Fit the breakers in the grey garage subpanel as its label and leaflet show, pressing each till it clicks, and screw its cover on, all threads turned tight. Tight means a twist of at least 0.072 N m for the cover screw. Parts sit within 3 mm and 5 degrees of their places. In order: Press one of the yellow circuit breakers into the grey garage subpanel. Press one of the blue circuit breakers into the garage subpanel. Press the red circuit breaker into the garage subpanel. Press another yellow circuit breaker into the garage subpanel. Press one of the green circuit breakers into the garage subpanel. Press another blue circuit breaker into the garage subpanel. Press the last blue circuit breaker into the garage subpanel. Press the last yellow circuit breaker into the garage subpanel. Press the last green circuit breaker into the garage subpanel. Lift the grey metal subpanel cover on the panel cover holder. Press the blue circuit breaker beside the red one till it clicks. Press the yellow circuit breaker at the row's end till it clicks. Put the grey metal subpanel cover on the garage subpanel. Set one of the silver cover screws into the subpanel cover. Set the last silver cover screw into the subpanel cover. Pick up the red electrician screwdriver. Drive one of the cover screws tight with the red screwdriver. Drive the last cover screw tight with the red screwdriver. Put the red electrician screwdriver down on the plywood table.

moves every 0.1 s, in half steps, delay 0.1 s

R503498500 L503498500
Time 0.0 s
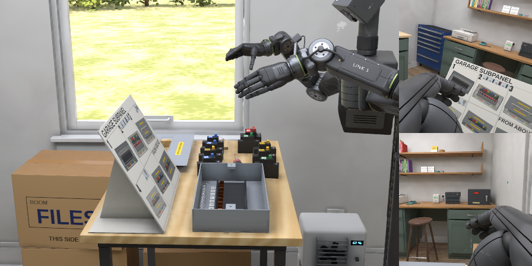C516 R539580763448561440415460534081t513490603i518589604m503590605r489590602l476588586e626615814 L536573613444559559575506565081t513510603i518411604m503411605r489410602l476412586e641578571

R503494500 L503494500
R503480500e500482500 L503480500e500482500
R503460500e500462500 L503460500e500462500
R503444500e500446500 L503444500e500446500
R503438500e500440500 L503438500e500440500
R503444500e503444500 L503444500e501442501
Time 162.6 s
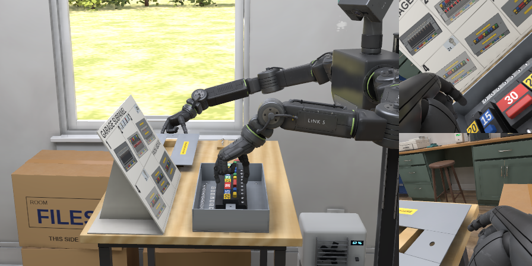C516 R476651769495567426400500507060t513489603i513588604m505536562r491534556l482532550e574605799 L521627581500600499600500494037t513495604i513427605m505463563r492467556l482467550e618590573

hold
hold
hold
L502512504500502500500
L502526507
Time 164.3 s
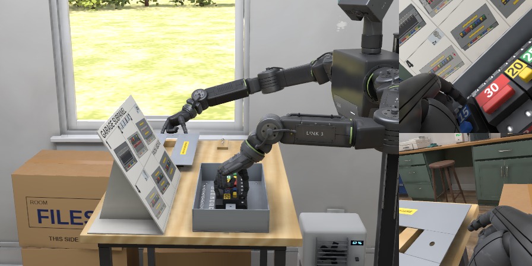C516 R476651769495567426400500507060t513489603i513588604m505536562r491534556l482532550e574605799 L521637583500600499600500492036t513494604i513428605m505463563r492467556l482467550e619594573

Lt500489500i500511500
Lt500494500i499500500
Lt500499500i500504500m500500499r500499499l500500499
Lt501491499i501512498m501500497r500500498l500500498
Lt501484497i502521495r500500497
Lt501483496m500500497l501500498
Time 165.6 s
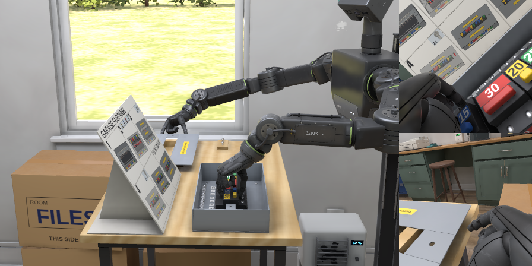C516 R476651769495567426400500507060t513489603i513588604m505536562r491534556l482532550e574605799 L521637583500600499600500492021t513484604i513437606m505463556r492467550l482466545e619594573

L503492503494498500500
L504488504492498500500m500499498r500499498l500499499
L503484506489498501500
L503480506487498502500
L505476507485498502500
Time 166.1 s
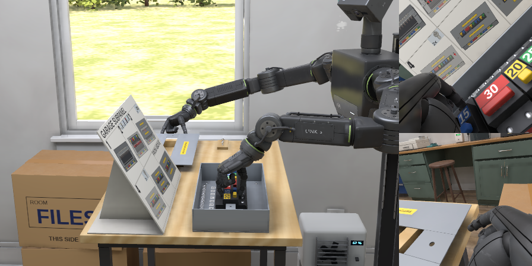C516 R476651769495567426400500507060t513489603i513588604m505536562r491534556l482532550e574605799 L521637584500600494600499493022t512485605i512438606m505462553r492466548l482465543e619593573

L505470507485500502500
L505466507485500502500
L503470508486500501500r500499499l500499499
L502480507487500499500
L499486504490500499500
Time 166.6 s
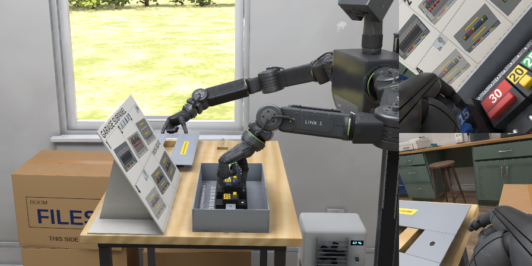C516 R476651770495567426400500507060t513489603i513588604m505536562r491534556l482532550e574605799 L521631584499599484600500493022t513485605i512439605m505462553r492465547l482465543e618592573

hold
hold
L504496501
hold
hold
L502510504
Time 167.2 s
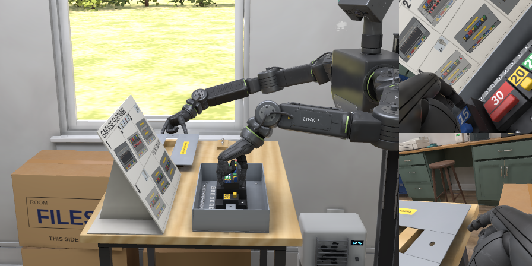C516 R476651769495567426400500507060t513489603i513588604m505536562r491534556l482532550e574605799 L521630585499598481600500493022t513485605i512439605m505462553r492465547l482464542e618591573

L500520506500502500500
L502528507
L500528506e492502503
L502528504
L503528503
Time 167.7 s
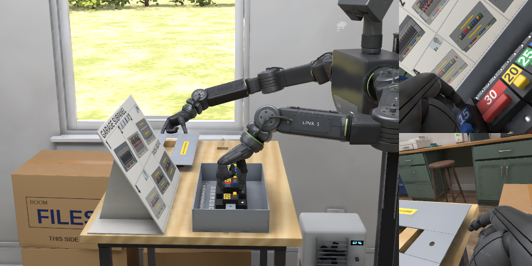C516 R476651769495567426400500507060t513489603i513588604m505536562r491534556l482532550e574605799 L521634585499598481600500493022t513485605i512439605m505462553r492465547l482464542e618593574

L504530501
L503530500
L501530499
hold
L501522499500502497500
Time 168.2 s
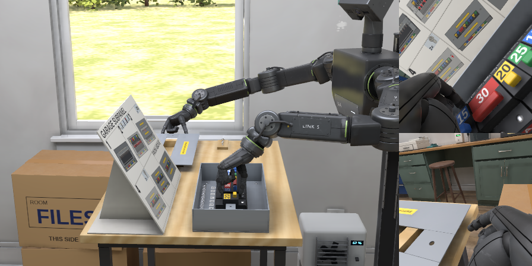C516 R476651770495567426400500507060t513489603i513588604m505536562r491534556l482532550e574605799 L521638586498598481600501493022t511485604i512439605m505462553r492465547l482464542e617593574

hold
hold
hold
L503508500t502484497i503516496r500499500
L503498500t501494499i501506499
Lt500501500i500499500r500501500
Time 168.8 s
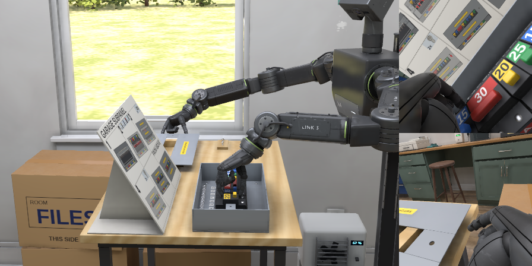C516 R476651770495567426400500507060t513489603i513588604m505536562r491534556l482532550e574605798 L521638586499598481600500492022t511486604i512439605m505462553r492464547l482464542e617593574

L503494500t500501500i500499500r500501500
L503476497t500502500i500498500
L503454494t500502500i500498500
L501440487507500501500t500505500i500494500m500500501r500500501l500501501
L502440480517500499500t501507500i501491500m500501505r500501503l501503502
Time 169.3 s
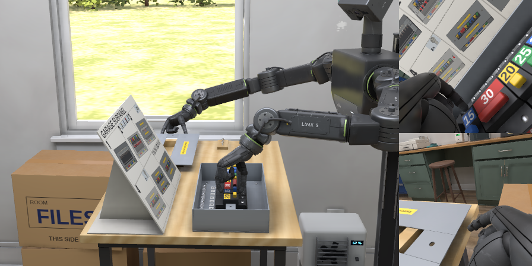C516 R476651769495567426400500507060t513489603i513588604m505536562r491534556l482532550e574605799 L521634586499598481600499492027t511489604i512436605m505462553r492465547l482464542e617592574

L502456474528498499500t501505500m500500505r499499504l500501503
L501474469538500497500m500500505r500501505l501502503
L501488466544500496500m500500505l500500505
L500494465548500498500r500500502
L500496465551500498500r500500502l500500503
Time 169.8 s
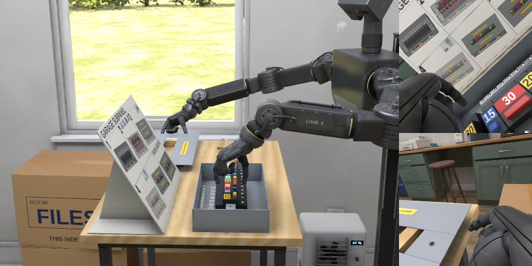C516 R476651769495567426400500507060t513489603i513588604m505536562r491534556l482532550e574605799 L520627581501600502600499492037t512494604i513427605m505463560r492466553l482467548e618591573

L500498465551498498500m500500501
L501498466550498499500m500500501r500500502
L501500469547500499500
L501498472540500498500
L500500479531500498500r500500501
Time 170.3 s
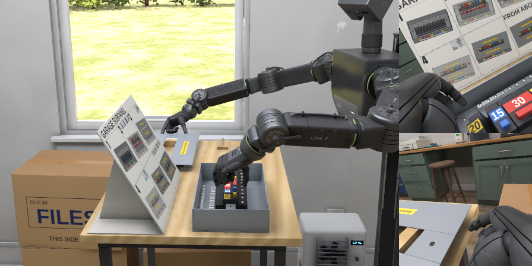C516 R476651769495567426400500507060t513489603i513588604m505536562r491534556l482532550e574605799 L520627575503594535600500492037t512495604i513427605m505463562r492466555l482467550e614593575

L501500487520500499500
L503500494
hold
hold
hold
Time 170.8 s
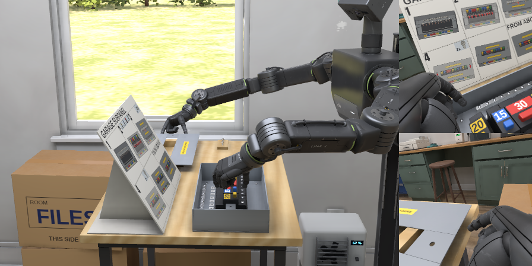C516 R476651769495567426400500507060t513489603i513588604m505536562r491534556l482532550e574605799 L520627573504589546600500492037t512495604i513427605m505463562r492466556l482467550e611594577

L503512506
L503528508501500499500
L503538511
L503542511
L503542511
L505538510
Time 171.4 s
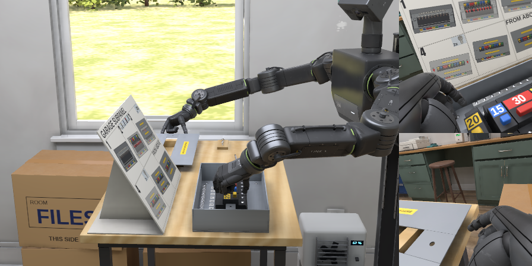C516 R476651769495567426400500507060t513489603i513588604m505536562r491534556l482532550e574605799 L520633574504589546600500492037t512495604i513427605m505463562r492466556l482467550e611597577

L505526507e500504500
hold
L503504503
hold
hold
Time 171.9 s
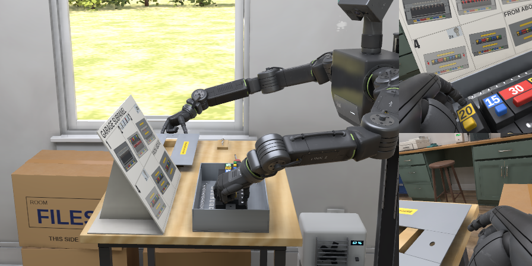C516 R476651769495567426400500507060t513489603i513588604m505536562r491534556l482532550e574605799 L521637576504589546600500492037t512495604i513427605m505463562r492466556l482467550e612597577

hold
Lt500497500i500504500
Lt500491500i500509500
Lt500487500i500513500
Lt500488500
Lt500501500i500501500
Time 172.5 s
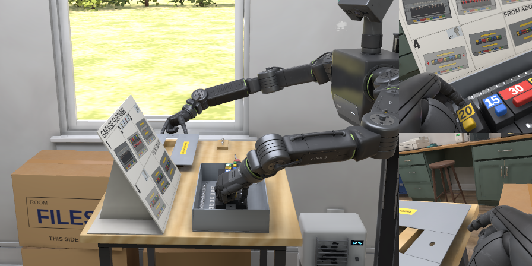C516 R476651769495567426400500507060t513489603i513588604m505536562r491534556l482532550e574605799 L520637576504589546600500492023t512485604i512435605m505463562r492466556l482467550e612597577

Lt501498499i501506499m500500499r500500499
Lt502490498i502514497m500500497r500500497l500500498
Lt502482496i503521495l501500498
Lm500500497
Lt501481496i502522495m500500497r500500498l501499498
Lr500500498
Lm500500497r500500498l500500498
Li503522494r500500498l500500498
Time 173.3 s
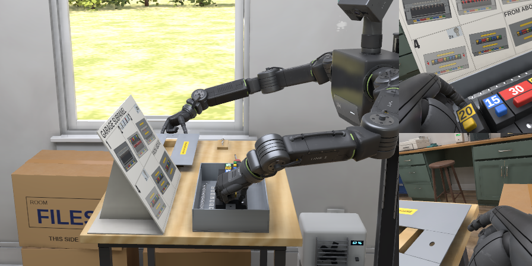C516 R476651770495567426400500507060t513489603i513588604m505536562r491534556l482532550e574605799 L520637576504589546600500492021t512484604i512437605m505463557r492466551l483466546e612597577

hold
Lm500500498r500500498l500500498
L503496503497498500500
L503494503494498500500
L503492506492498500500m500499498r500499499l500499499
L503490506490498502500
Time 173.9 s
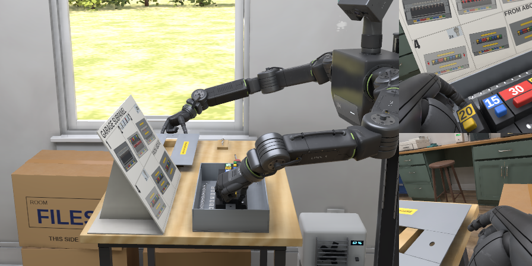C516 R476651769495567426400500507060t513489603i513588604m505536562r491534556l482532550e574605799 L520637576504590544600499493021t513484604i513437605m505463554r492466549l482466544e613597576

L503486506490498502500
L503484506490498502500
L503482506487500502500r499499499l500499500
L503478508487500502500
L503476508485500502500
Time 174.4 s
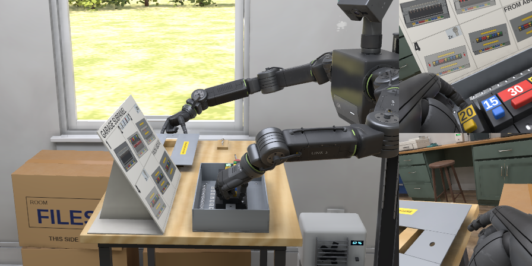C516 R476651769495567426400500507060t513489603i513588604m505536562r491534556l482532550e574605799 L520636577503593537600499494022t512484604i513437605m505462553r492465548l482465543e615596575

L503472508485500502500t503480495r500499499
L503470508485500502500
L505478507486500501500
L502484507486500501500
L500484506489500501500
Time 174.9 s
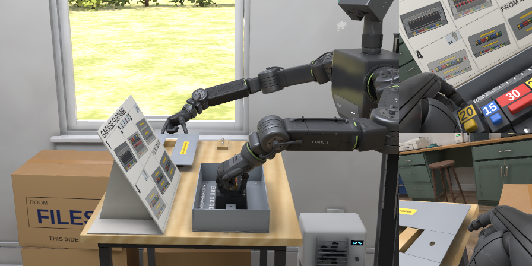C516 R476651770495567426400500507060t513489603i513588604m505536562r491534556l482532550e574605799 L521632578502596528600500494022t513485604i514438605m505462553r492464547l482465543e617593574

L502486504492500500500
hold
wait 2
L501498501
hold
L503500503
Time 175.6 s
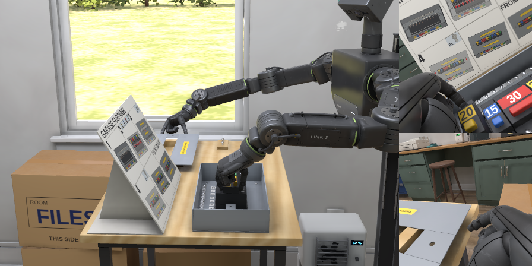C516 R476651769495567426400500507060t513489603i513588604m505536562r491534556l482532550e574605799 L520630578502597524600500494022t513485604i514438605m505462553r492464547l482465543e617593574

L502508504
L503518506499500499500
L503526506
L502528504
L502528504
L501526501
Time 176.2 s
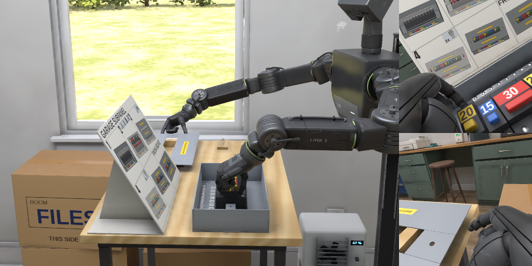C516 R476651769495567426400500507060t513489603i513588604m505536562r491534556l482532550e574605799 L520635579502597523600499494022t513485604i514438605m505462553r492464547l482465543e617594574

L501528501
L501530501
L501528501
Li501519495
Li501520495
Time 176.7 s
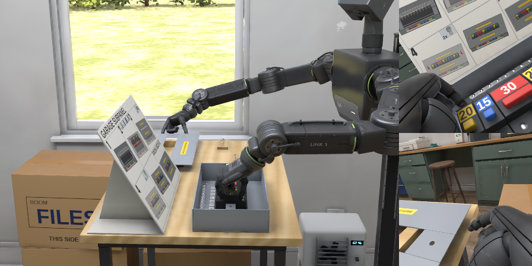C516 R476651770495567426400500507060t513489603i513588604m505536562r491534556l482532550e574605799 L520638579502597523600500494022t513485604i514439605m505462553r492464547l482465543e616595574

L503518500
hold
hold
L503508500t501485497i502516496
L503498503t501495499i501505499
L503496503t500501500i500499500
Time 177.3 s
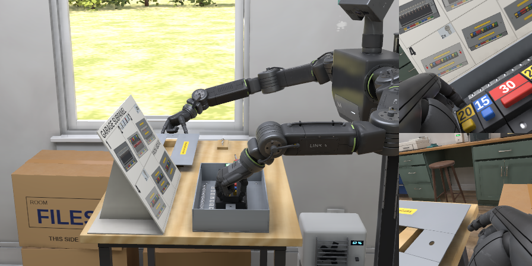C516 R476651770495567426400500507060t513489603i513588604m505536562r491534556l482532550e574605799 L520638579502597523600499494022t512485604i512438605m505462553r492464547l482465543e616595574

L503492503t500501500i500499500
L503474503t501501500i500498500
L503452503t501502500i500498500
L503428506501498501500t501505500i500494500m500500501r500501501l500501501
L503416511503496500500t500511500i500489500m500501505l500500502
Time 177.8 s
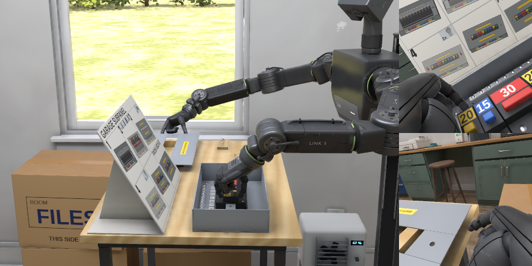C516 R476651769495567426400500507060t513489603i513588604m505536562r491534556l482532550e574605799 L520634579502597524600499494027t513488604i512435605m505462553r492464547l482465543e617594574

L506416532511490499500t500515500i500485500r500502505l500501503
L507422558520484499500t500517500i501486501m500500505r500501503l501502504e507478495
L510432582528476501500t500514499i500486499m500500505r500501506l501502504e515480492
L510442596534472501500
L509452603537470501500m500501503r500500504l500501502
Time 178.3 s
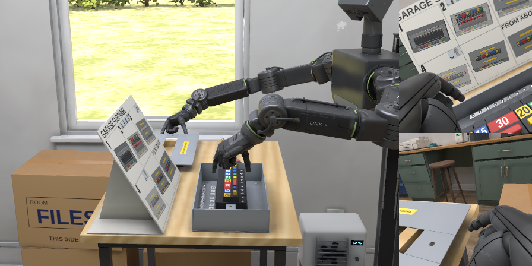C516 R476651769495567426400500507060t513489603i513588604m505536562r491534556l482532550e574605799 L521620587500595531600499502056t512508604i513416605m505463559r492466551l482467547e618590573

L508462602540470501500l500500501
L503474598540470501500m500500501r500500501l500500501
L500484592540470501500
L499494588540468501500
L497500587540468501500
